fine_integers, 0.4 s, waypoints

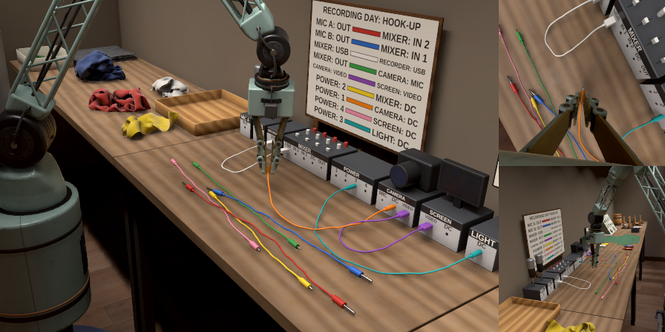R 653 -111 84, 3 10 -99, 92 -39 -1, 10. Base. Camera 106 -1404 686, 33 86 -40, 94 -35 1
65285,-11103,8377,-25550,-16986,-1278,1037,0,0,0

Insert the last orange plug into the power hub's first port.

73070,-14079,7900,-29288,-10177,-1663,582,0,0,2
